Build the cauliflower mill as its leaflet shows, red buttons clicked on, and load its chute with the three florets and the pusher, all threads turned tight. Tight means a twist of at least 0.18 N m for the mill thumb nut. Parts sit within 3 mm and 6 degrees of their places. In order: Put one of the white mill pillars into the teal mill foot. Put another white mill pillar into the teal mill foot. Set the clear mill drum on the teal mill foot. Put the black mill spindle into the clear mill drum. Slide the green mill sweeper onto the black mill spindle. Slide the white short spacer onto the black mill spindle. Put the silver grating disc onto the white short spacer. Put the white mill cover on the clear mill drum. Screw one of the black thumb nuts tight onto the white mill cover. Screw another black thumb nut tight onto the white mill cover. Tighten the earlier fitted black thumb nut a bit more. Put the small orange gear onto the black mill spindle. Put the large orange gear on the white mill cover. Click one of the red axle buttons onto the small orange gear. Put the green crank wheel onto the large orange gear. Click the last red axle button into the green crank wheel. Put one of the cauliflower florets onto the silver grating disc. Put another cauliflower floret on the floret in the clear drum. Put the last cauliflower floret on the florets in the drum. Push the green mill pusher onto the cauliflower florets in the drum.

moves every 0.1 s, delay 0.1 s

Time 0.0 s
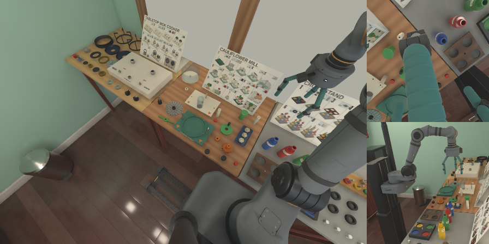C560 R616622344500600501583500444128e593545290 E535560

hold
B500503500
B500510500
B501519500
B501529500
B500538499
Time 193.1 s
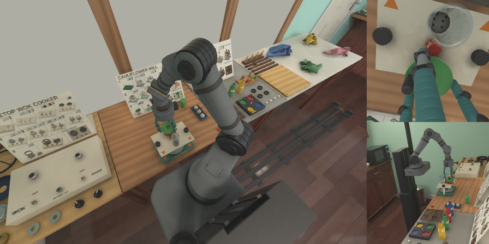C555 R478674361503600505493506400077e508555336 E469555

R499507500
R500505500
hold
hold
R500500500500500500515
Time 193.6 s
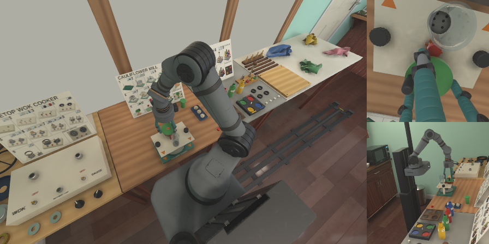C555 R478676360503600505493506400077e508557336 E469555

hold
hold
hold
hold
hold
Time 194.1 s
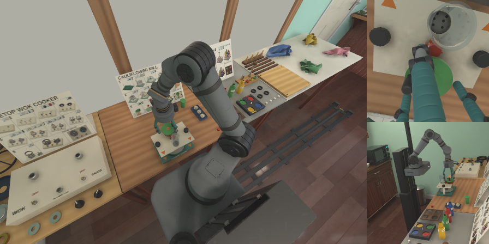C555 R478676360503600505493506400092e508557336 E469555

hold
hold
R500488500
R500474501
R502466501
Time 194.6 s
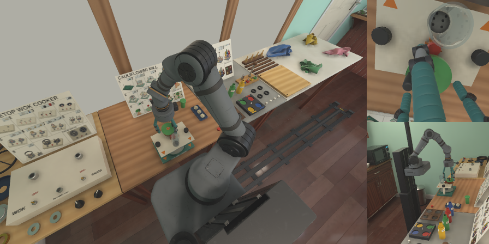C555 R478671361503600506493506400092e511554334 E469555

R505465501
R514470503
R525478506499501500460
R539488509499501500460
R548496511499500500460
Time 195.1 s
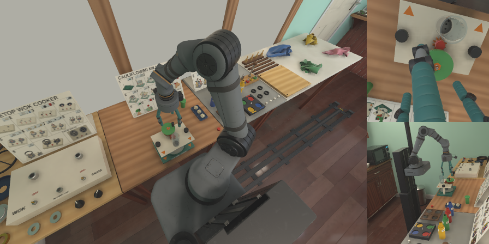C555 R488657363502600505493505400086e524547330 E469555

R550502511499500500460
R550506511499500500464
R549510511499500500500
R549514512499500500500
R548516511499500500500
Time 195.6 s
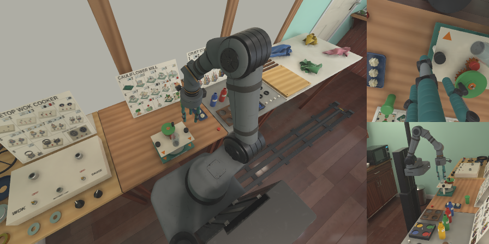C555 R512660369501600503493503400047e535546330 E469555

R547517511499500500500
R547520511e521511510
R546522511500500500500
R545524510499500500500
R543526511
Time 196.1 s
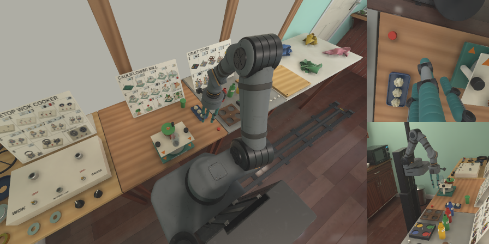C555 R537671375500600501493501400043e546551336 E469555

R540529511500500500500e520517523
R538532509e520519524
R533536507500500500500
R525538506e515525527
R514534504e508522524
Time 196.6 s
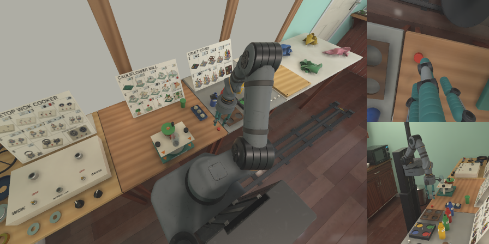C555 R559690380499600499493499400042e559565352 E469555

R504527502
R500515501
hold
hold
hold
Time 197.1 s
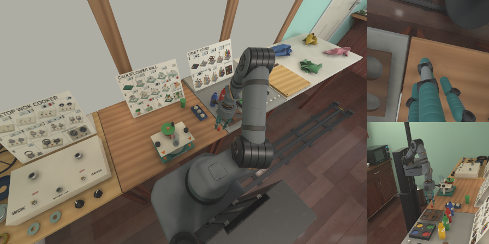C555 R560697381500600500493500400042e560570357 E469555

R500510501
R501520501
R501522501
R500518500
R500511500
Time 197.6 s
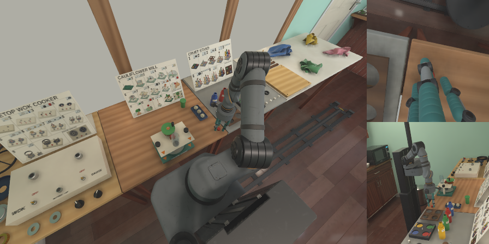C555 R560706381500600499493499400042e560576361 E469555

hold
hold
R500500500500500500467
hold
hold
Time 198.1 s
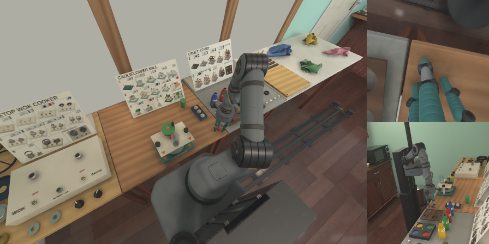C555 R561707381500600500493500400040e560577362 E469555

hold
hold
hold
hold
hold
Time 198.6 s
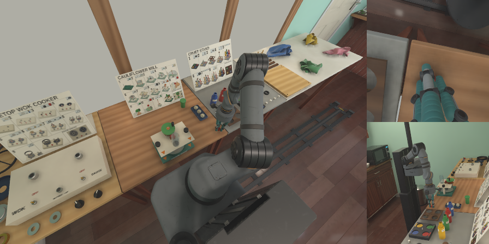C555 R561707381500600500493500400022e560577362 E469555

hold
hold
R498487500
R494473499
R484464496
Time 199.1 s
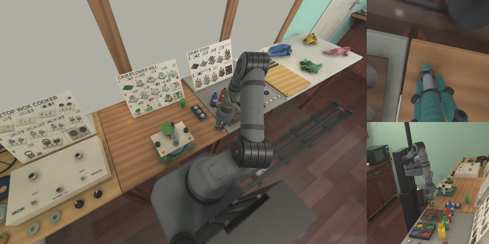C555 R560703381500600500493500400021e560575360 E469555

R473461493
R464462491499499500500
R460464490
R458467490499499500500
R456468489
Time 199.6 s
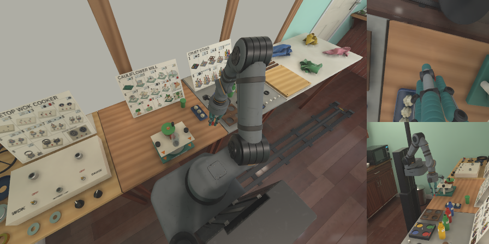C555 R544683377500600501494501400021e549558350 E469555

R455470489499499501500
R454472489499499501500e481486478
R454473489499498500500
R453474489
R452476489
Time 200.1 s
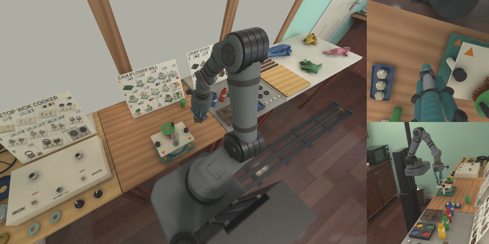C555 R520667371500600501496501400021e537549338 E469555

R451477489499499501500
R450479488
R450481488499498500500
R450486488
R451492489500499500500
